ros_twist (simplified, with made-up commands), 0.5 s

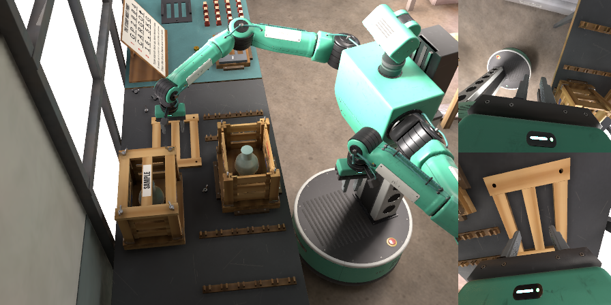R 763 -294 93, 0 0 -100, 96 -27 0, 61. L 353 299 271, 1 0 -100, 96 -26 1, 24. Base. Camera 980 956 1472, -21 -60 -77, -93 36 -2

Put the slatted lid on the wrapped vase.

right_twist: {linear: {x: 0.001, y: 0.002, z: -0.119}, angular: {x: 0.00, y: 0.00, z: 0.00}}
right_gripper: {position: 0.061}
left_twist: {linear: {x: 0.000, y: 0.000, z: 0.000}, angular: {x: 0.00, y: 0.00, z: 0.00}}
left_gripper: {position: 0.024}
cmd_vel: {linear: {x: 0.000, y: 0.000}, angular: {z: 0.000}}
